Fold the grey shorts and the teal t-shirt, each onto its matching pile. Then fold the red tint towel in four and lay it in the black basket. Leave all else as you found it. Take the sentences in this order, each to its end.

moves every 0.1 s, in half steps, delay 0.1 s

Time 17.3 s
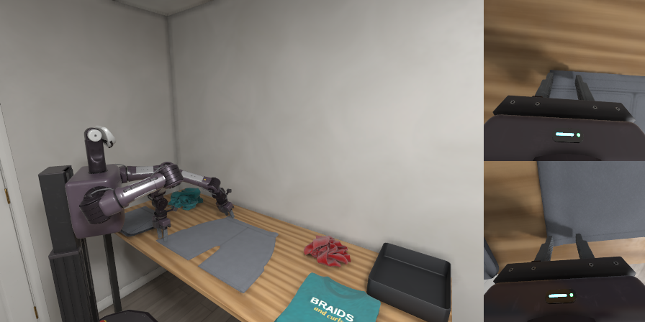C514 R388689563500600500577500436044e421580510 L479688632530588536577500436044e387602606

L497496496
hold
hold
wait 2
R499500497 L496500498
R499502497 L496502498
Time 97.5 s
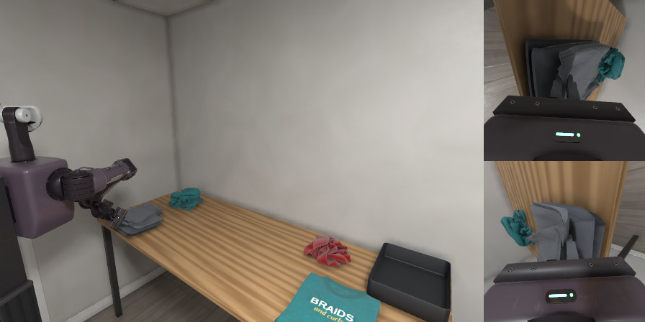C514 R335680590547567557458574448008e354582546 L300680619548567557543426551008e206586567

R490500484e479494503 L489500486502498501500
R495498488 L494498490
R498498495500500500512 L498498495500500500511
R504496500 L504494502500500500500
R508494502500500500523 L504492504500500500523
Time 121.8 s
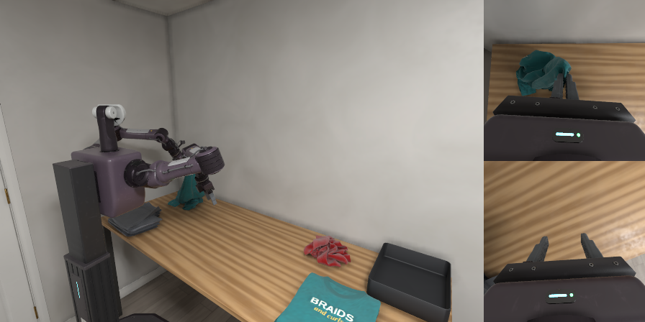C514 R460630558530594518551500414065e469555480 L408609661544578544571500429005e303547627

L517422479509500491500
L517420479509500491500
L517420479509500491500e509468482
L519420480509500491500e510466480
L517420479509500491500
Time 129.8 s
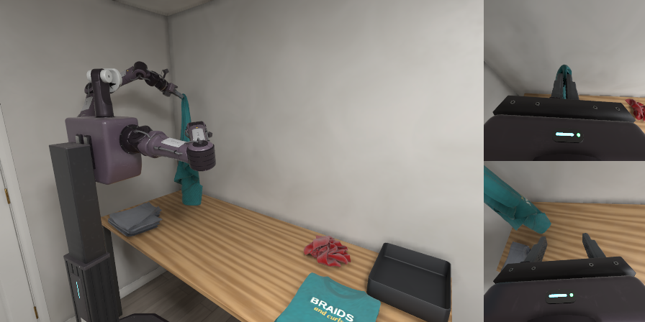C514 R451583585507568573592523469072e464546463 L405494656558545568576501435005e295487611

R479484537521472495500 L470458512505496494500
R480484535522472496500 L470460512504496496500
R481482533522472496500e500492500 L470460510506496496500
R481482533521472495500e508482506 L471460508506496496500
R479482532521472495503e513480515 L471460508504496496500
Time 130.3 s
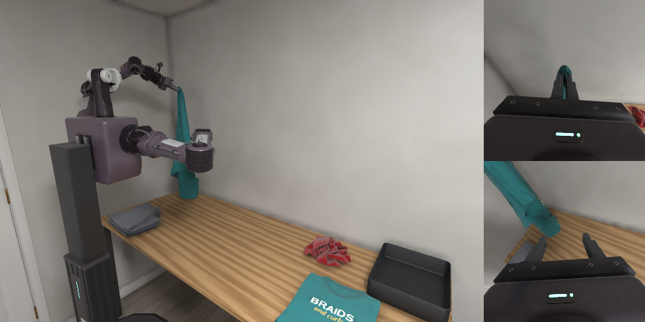C514 R447579594491554584597522496072e463548461 L398484660557539572578501437005e291486609

R482482531522474496500e513480518 L472460511505496494500
R482482531522474496500e517478524 L471460513505496494500
R479482532522472496500 L470460512504498496500
R479482532522472496500 L470460512506498496500
R480482530521472495500 L470460510506496496500e490492488
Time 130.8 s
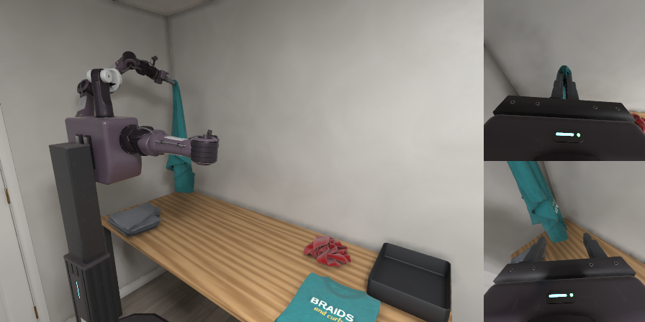C514 R442574604467535588594515529075e466542466 L391472663557533576580500440005e288485607

R479482528521474495500 L471460508505496494500
R479482528522474496500 L471458508505496494500
R482484527520474496500e522488554 L471460508504496496500
R485488521515478496500e517494547 L477468506504498497500
R487490516513484497500 L482478504504498497500
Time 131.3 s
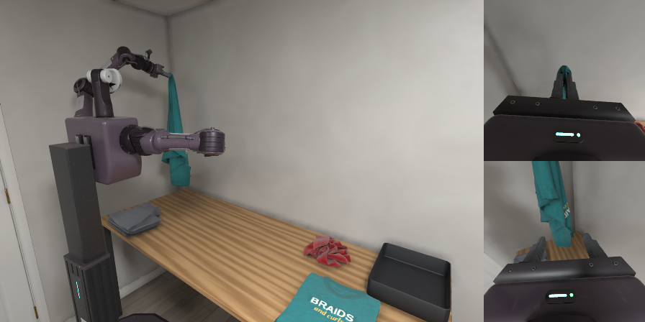C514 R437570613447520582584503554075e472537478 L384462666555527579582500443005e285484605

R492492507 L488486501
hold
hold
L496498496
hold
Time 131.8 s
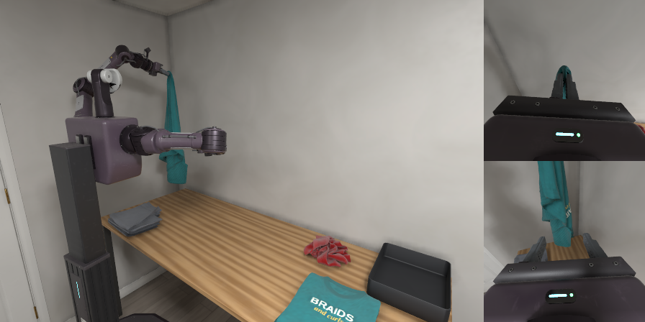C514 R436569614443517580581500558075e473537482 L383460666555526580582500443005e284483604

hold
L497500501
R497498501 L496500500
hold
hold
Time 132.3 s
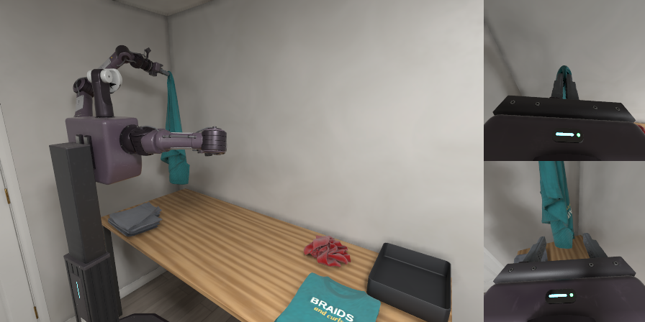C514 R436569615443517580581500558075e473537482 L383460667555526580583500443005e284483604

hold
hold
B500499500
B498494498
R499500497 B496487496
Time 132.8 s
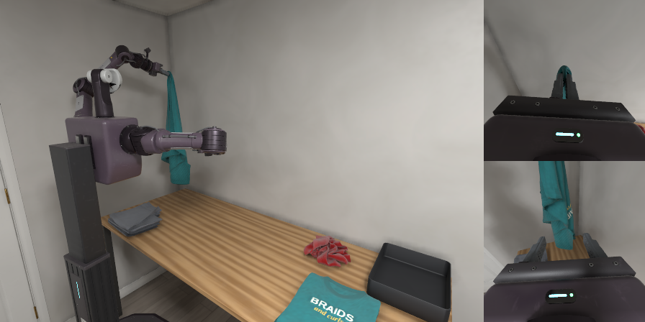C514 R437569614443517580581500558075e473537482 L382460667555526580582500443005e284483604

B493478494
R505498489 L507494486 B491471492
B488464490
B486459488
B485454487
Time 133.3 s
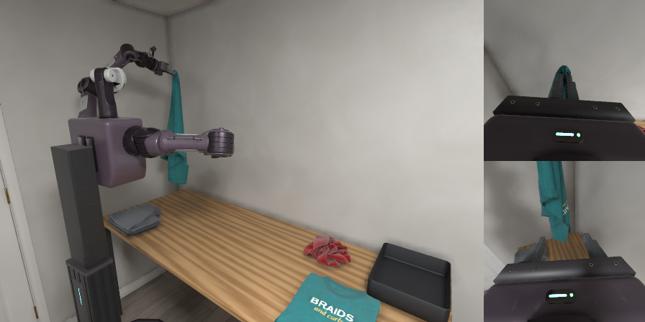C514 R448569602445517582583500556075e481537468 L395460656557526578581500441005e296483595

B484450486
B482446485
B481444484
B481443484
B482444484
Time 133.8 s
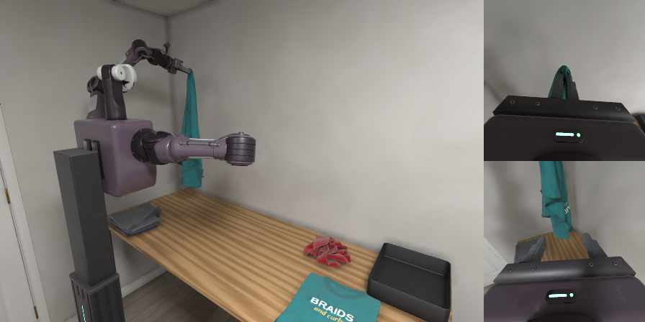C514 R475569570450517585586500551075e499537438 L426460627561526574577500436005e320483575

B482445484
B482447485
B483450486
B485454487
B487459488
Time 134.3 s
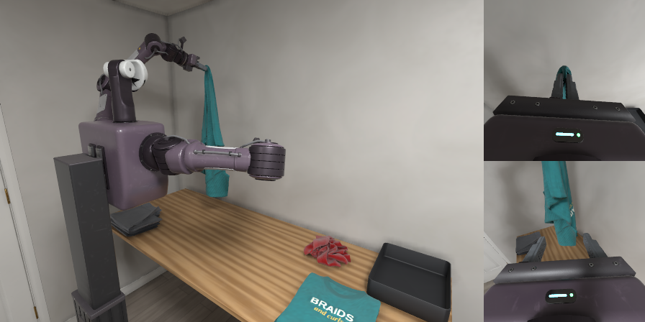C514 R500569538455517588589500545075e515537405 L454460598566526571573500432005e345483553

B489465490
B491472492
B493478494
B495486496
B498494498
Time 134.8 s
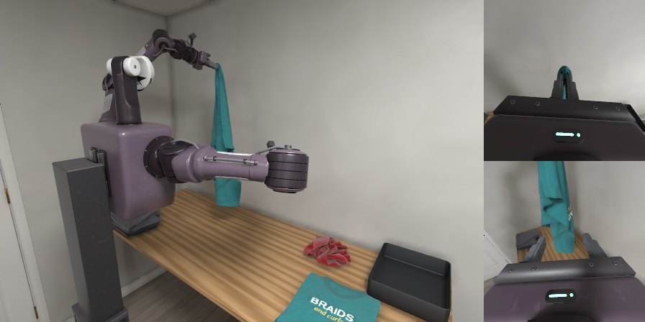C514 R512569520458517589590500543075e524537385 L468460581568526569571500430005e359484538

hold
hold
hold
hold
hold
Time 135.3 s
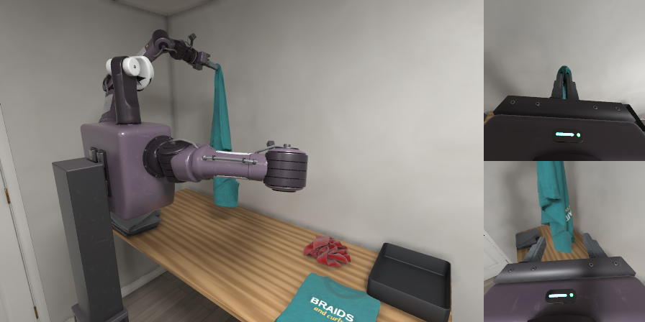C514 R512569521458517589591500542075e525537384 L468460582568526568571500430005e360484537

L500496491
hold
hold
hold
hold
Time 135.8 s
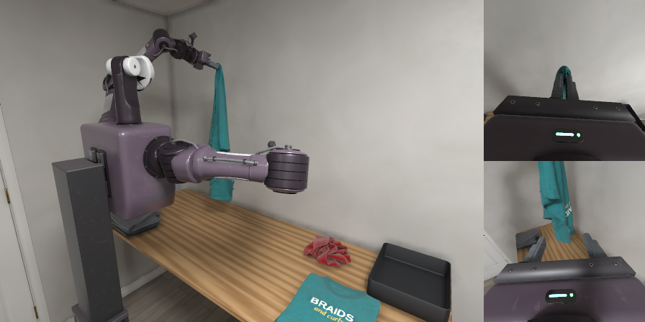C514 R512569520458517589591500542075e524537383 L469460581568526568571500430005e361483537

hold
hold
hold
hold
hold
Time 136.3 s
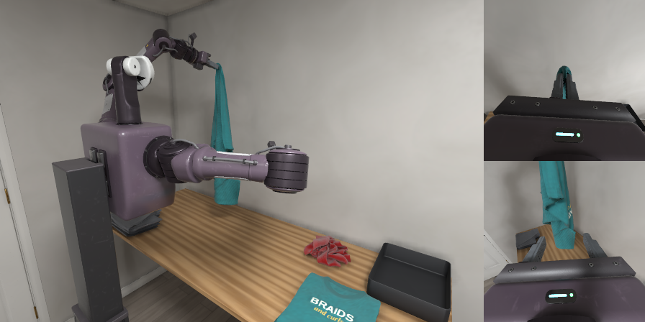C514 R512569520458517589591500542075e524537383 L469460581568526568571500429005e361483537

hold
hold
hold
hold
hold
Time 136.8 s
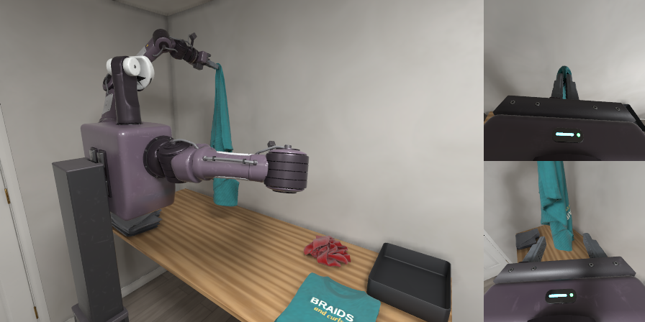C514 R512569520458517589591500542075e524537383 L469460581568526568571500430005e361483537

hold
hold
hold
hold
hold
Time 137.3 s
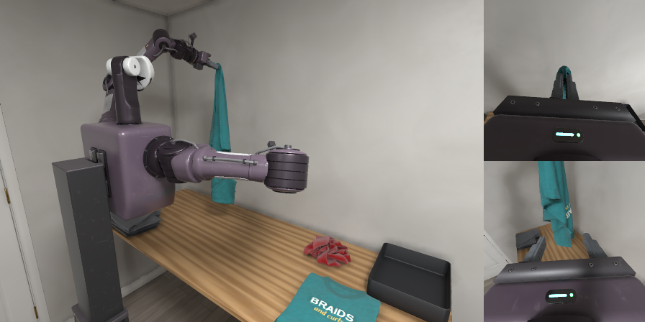C514 R512569520458517589591500542075e524537383 L469460581568526568571500430005e361483537

hold
hold
hold
hold
hold
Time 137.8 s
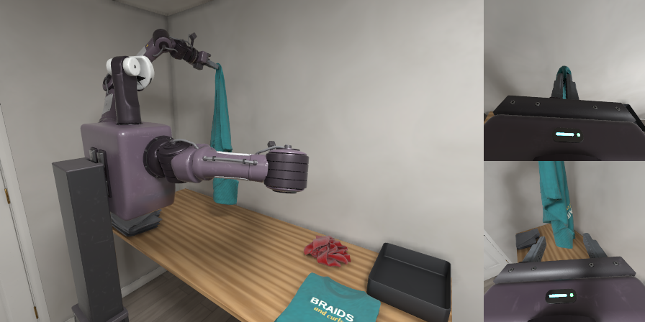C514 R512569520458517589591500542075e524537383 L469460581568526568571500430005e361483537

hold
hold
hold
hold
hold
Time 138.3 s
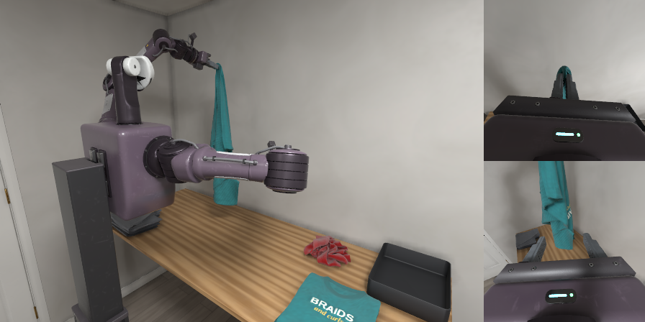C514 R512569520458517589591500542075e524537383 L469460581568526568571500430005e361483537

hold
hold
hold
hold
hold
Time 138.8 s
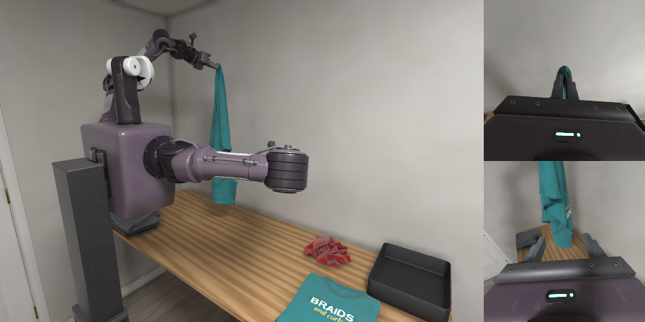C514 R512569520458517589591500542075e524537383 L469460581568526568571500430005e361483537

hold
hold
hold
hold
hold
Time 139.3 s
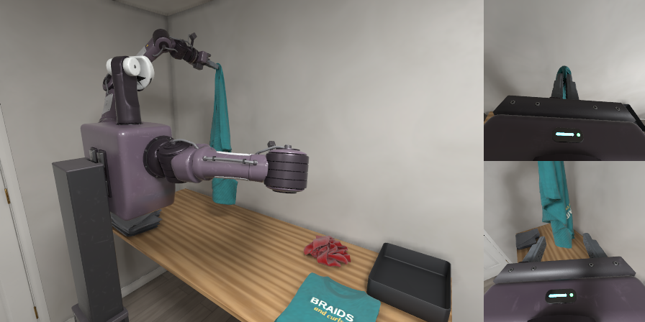C514 R512569520458517589591500542075e524537383 L469460581568526568571500430005e361483537

hold
hold
hold
hold
hold
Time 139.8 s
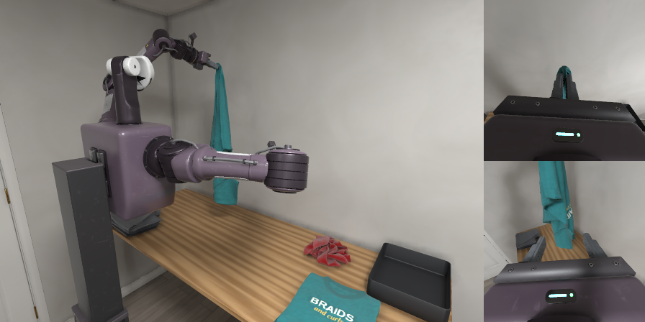C514 R512569520458517589591500542075e524537383 L469460581568526568571500430005e361483537

hold
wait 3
R490492506502500501500
R484486514505498503497
R478480522507496504500
R472476529509498504500
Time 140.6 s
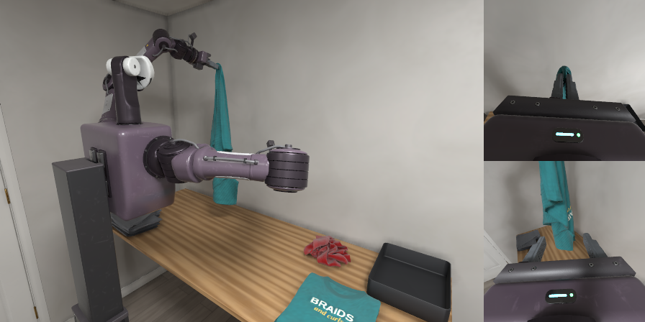C514 R511568521457515589590500543075e525537385 L469460581568526568571500430005e361483537

R469474531509498504500
R467474530512496504500
R469474531512496504496
R469474531511496505493
R469472531509496504500
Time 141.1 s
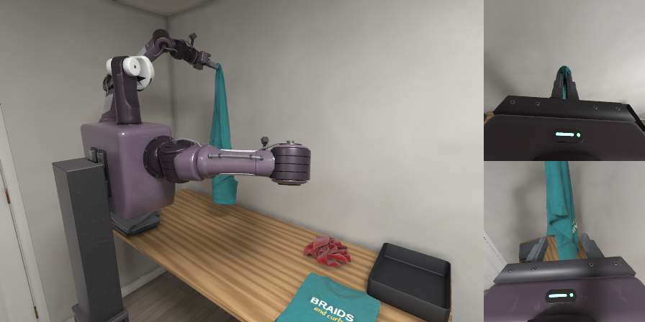C514 R503561530454505589589500546068e528536394 L469460581568526568571500430005e361483537

R470474530509498504497
R470474530511498505500e511498546
R471474530511496505500
R475478523507496504500
R483484516505498503500
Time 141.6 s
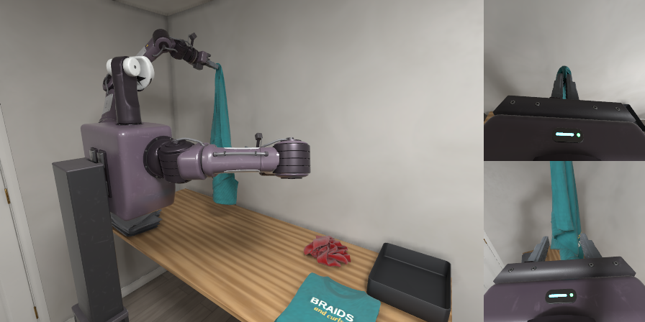C514 R496555538451495587587500549062e531536404 L469460581568526568571500430005e361484537

R490492506
hold
hold
hold
hold
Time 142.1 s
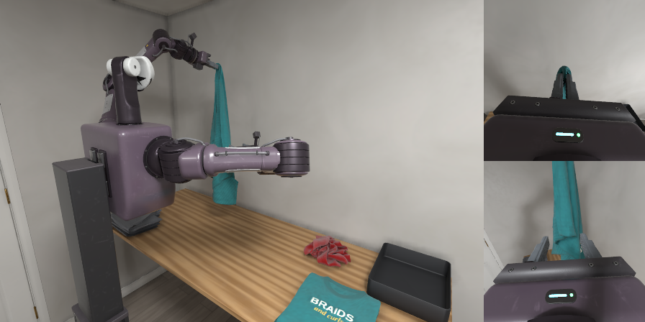C514 R493553542450492586587500550062e531536407 L469460581568526568571500429005e361483537

L496498498
hold
R497498496
hold
hold
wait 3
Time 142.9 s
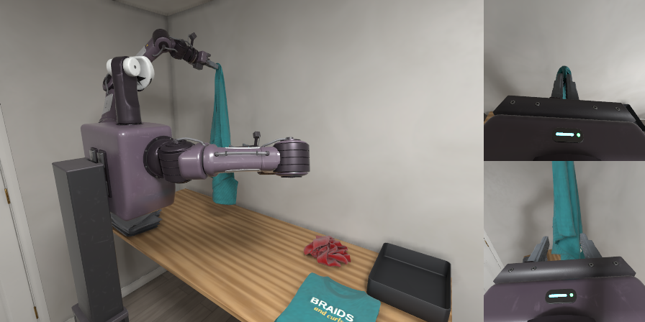C514 R493553541450492586587500550062e531536407 L468460581568526568571500430005e361483537

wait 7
R492500498498508499497
R483502498498516499500
R476502495496522498500
R469502491492528498500
R466502492492530498500
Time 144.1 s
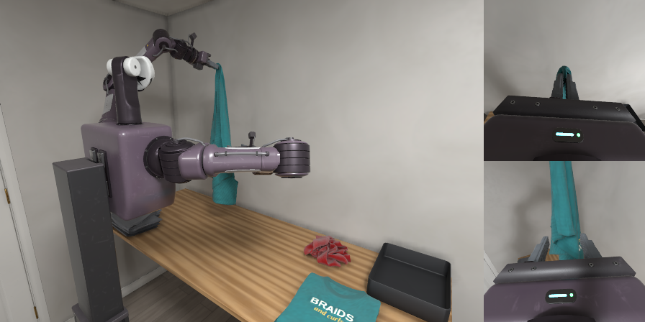C514 R491553541460494591591501541062e531536405 L469460581568526568571500430005e361483537

R466504492493530496493
R470504494493532496500
R473502496492532498500e504488533
R474504498492532498500
R476504504494532499496
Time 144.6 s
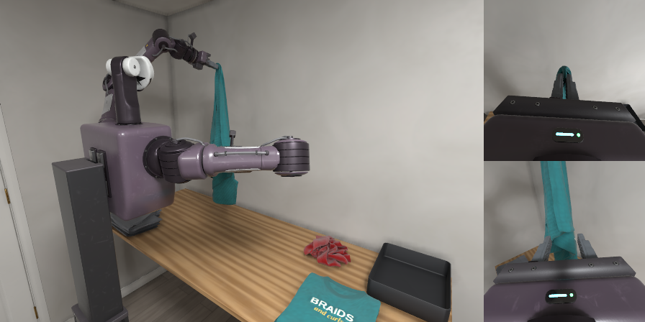C514 R482554539488502599599500512052e531535408 L468460581568526568571500430005e361483537

R479504507494532499500
R479502510496532500500
R480502513495532502500
R480502513495532502496
R480502513497532501500
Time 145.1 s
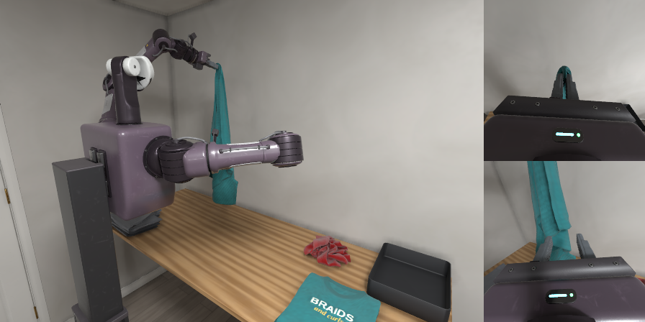C514 R476555542518508598598500482048e531534428 L468460581568526568571500430005e361483537

R479502514497532501500
R479502514497534501500
R479502512496534503497
R479500512496532503500
R479502512496530500500
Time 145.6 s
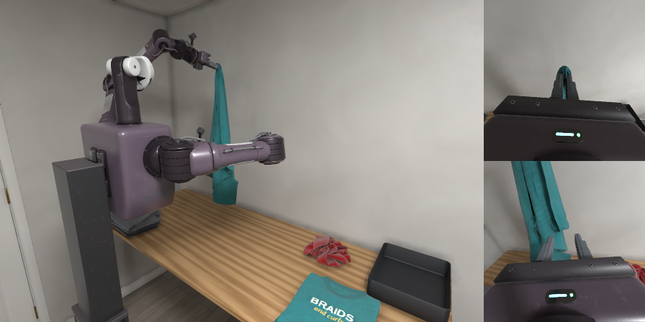C514 R471556546547511587588500452041e522540454 L468460581568526568571500430005e361483537

R483502507497526501500
R487500503499518502500e469502540
R494498499500510500500
R500498496
R503500495500500500500
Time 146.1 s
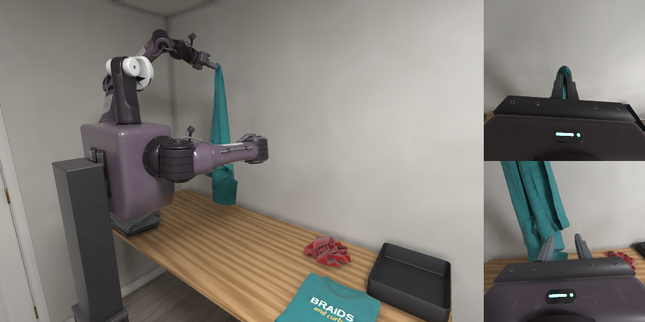C514 R466557549564514575576500435041e511542468 L468460582568526568571500430005e361483537

hold
R500498496
hold
hold
R500498496
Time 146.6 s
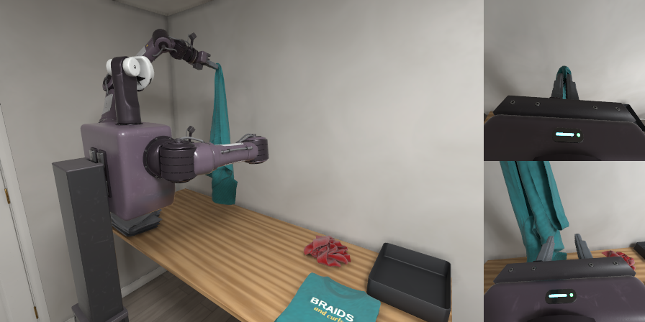C514 R467557549564514575576500435041e511542468 L468460581568526568571500430005e361483537

R501498494
hold
hold
hold
hold
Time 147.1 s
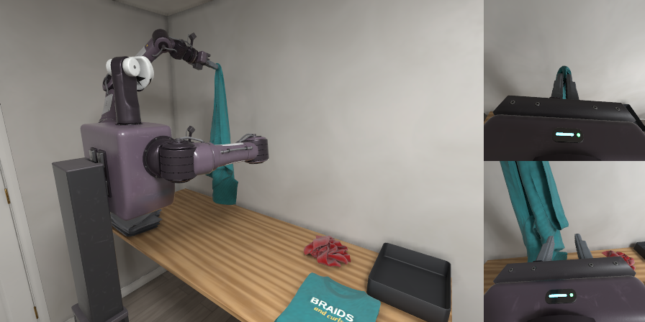C514 R467557549564514575576500435041e511542468 L468460581568526568571500429005e361483537

hold
hold
R500498496
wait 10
R506498501
R512496508
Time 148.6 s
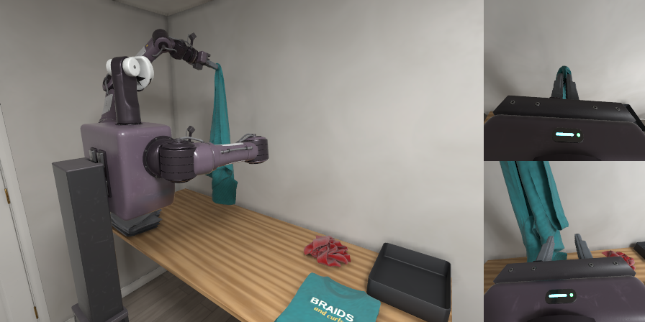C514 R467557549564514575576499435041e511542468 L468460581568526568571500430005e361483537

R518496513
R522496518
R526496520
R524494519
R522494518
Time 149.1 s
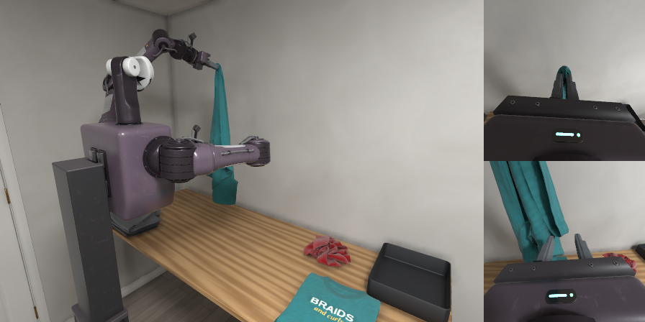C514 R473556555564514575576499435041e513544466 L468460581568526568571500430005e361483537

R521498517
R518500513
R517498511
R514496512
R513498509
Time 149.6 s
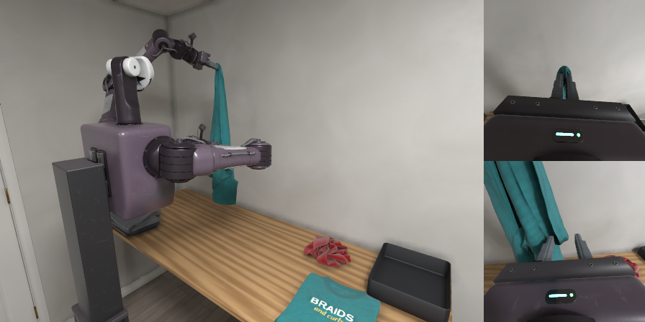C514 R478556560564514575576499435041e514546465 L468460581568526568571500430005e361483537

R512500508
R513498506
R513498504
R514498503
R511498501
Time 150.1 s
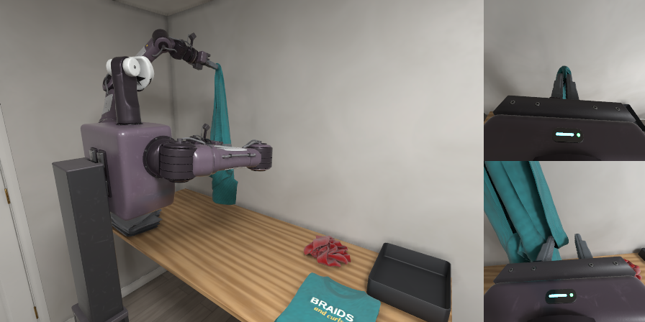C514 R481556563564514575576499435041e515548464 L468460581568526568571500430005e361483537

R506498501
hold
R502498496
hold
R500498496
hold
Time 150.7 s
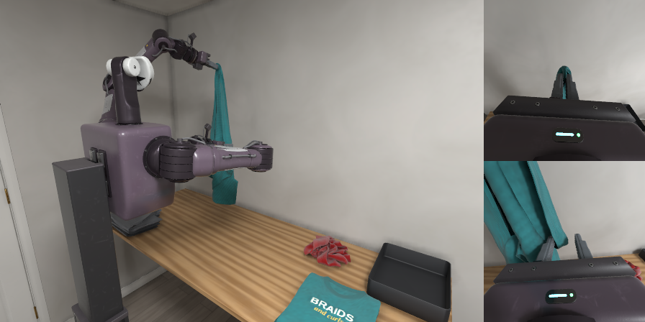C514 R483556564564514575576499435041e515548463 L468460581568526568571500430005e361483537

hold
R502498496
R504498496
R508500493502500501500
R512500490
R512498490
R511498492
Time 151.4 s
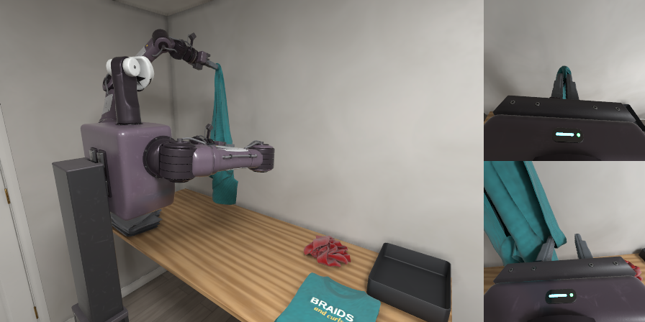C514 R485556563564514575576500435041e516548462 L468460581568526568571500430005e361483537

R513500493499502502500
R514500494499504502500
R513498496500504500500
R513498496501504498500
R512498495500504500500
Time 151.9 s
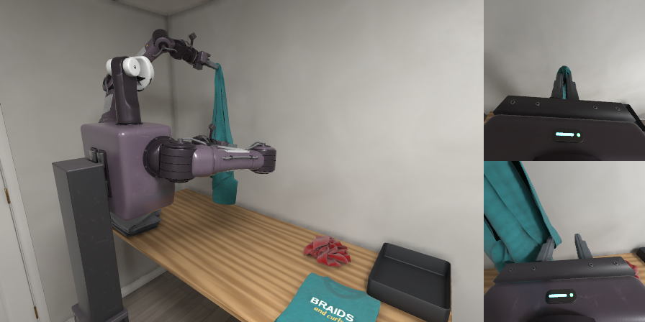C514 R488556563566514574575500434041e517549460 L468460581568526568571500429005e361483537

R509498496500504500500
R504500496
hold
R500498496
hold
hold
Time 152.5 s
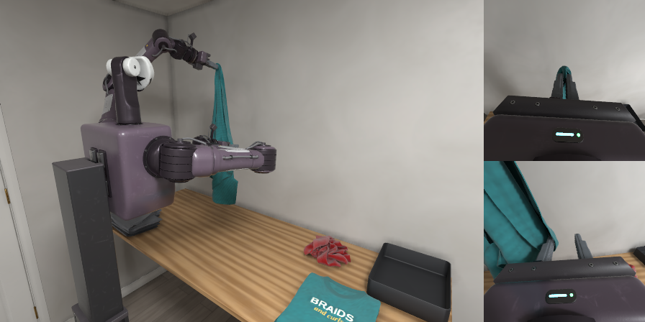C514 R490556563568514572573500432041e517548460 L468460581568526568571500430005e361483537

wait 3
R504498497
R508500502
R512500504
R511500505
R507498504
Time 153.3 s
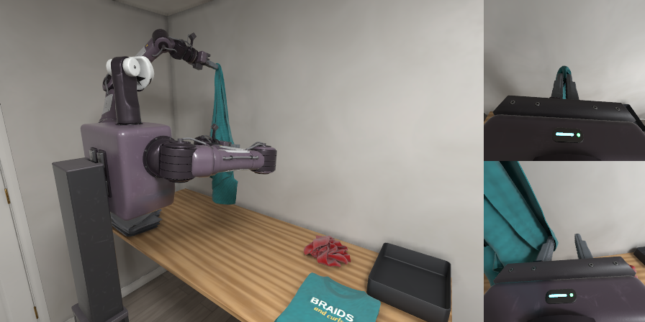C514 R492556564568514572573500432041e518549460 L468460581568526568571500430005e361483537

R505498503502500501460
R500498504
R493498505
R488498505
R488498505
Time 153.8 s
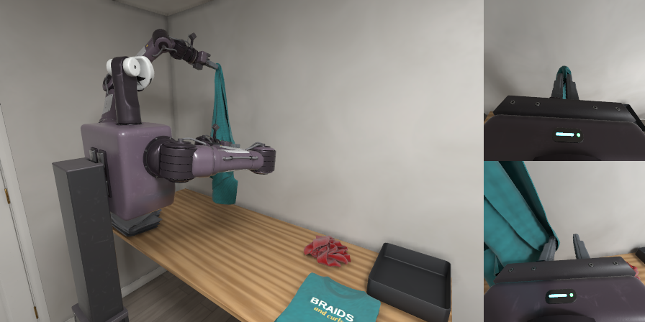C514 R492556566568514572573501432027e517549461 L468460581568526568571500430005e361483537

R492498503
hold
R499498497
hold
hold
hold
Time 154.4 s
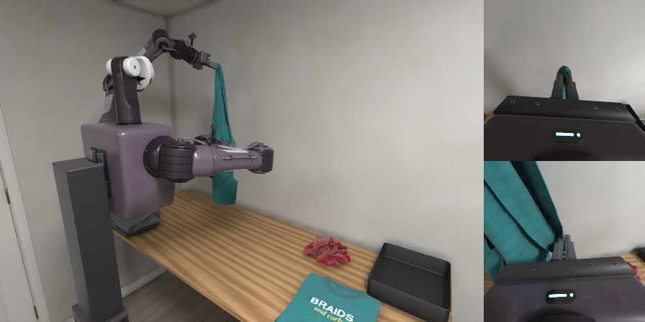C514 R490556568568514572573501432002e515549462 L468460581568526568571500430005e361483537

hold
hold
hold
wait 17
Re499506497
Re499508497
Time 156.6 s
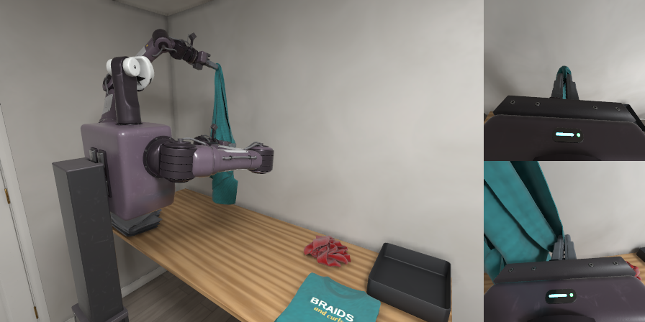C514 R490556568568514572573501432002e515549462 L468460581568526568571500430005e361483537

Re498508499
Re498504499
Re486514515 Le504500502
hold
Re480514521
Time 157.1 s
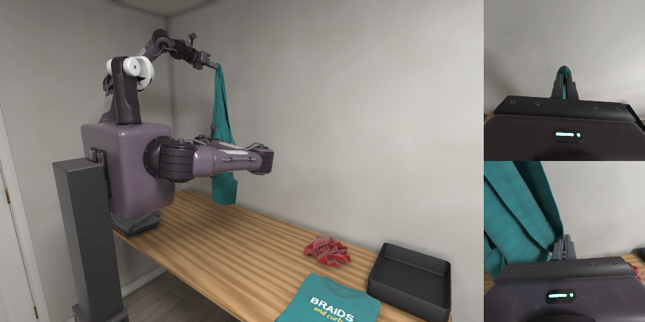C514 R490556568568513573573501432002e515550463 L468460581568526568571500429005e361483537

R507498490496500498500 L499500497
R511492487494498495500 L499504497499500502500
R518488482489494490500 L498510499498502504500
R529480474486490484500 L499516502495504506500
R533476470483488480500 L498520504494504508500
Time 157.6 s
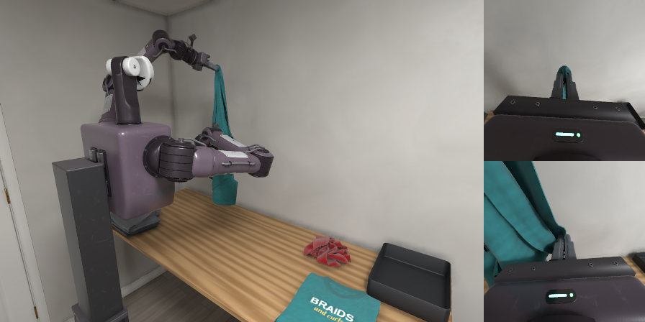C514 R493554566566514574575492434002e514552463 L468462582568529567570500429005e360484537

R536472469480488481500e527478469 L496522504494504508500
R536474469480488481500e527470464 L495522506494504508500
R533474470481488479500e530458457 L494522508494504508500
R533476470481488479500e529452452 L495522506494504508500
R533474470480488481500 L496522504492504507500
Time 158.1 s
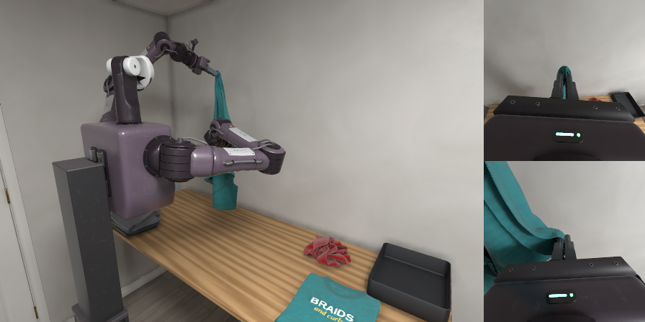C514 R503548559560515578578469446002e522546452 L467468585568538563568501426005e360485539

R534472468480486481500 L496522504494504508500
R534470468481486479500 L496524504495502506500
R532470467481488479500 L495524502495504506500
R531470469481488479500 L496526500494504508500
R530468470480486481500 L497526501494504508500e506498496
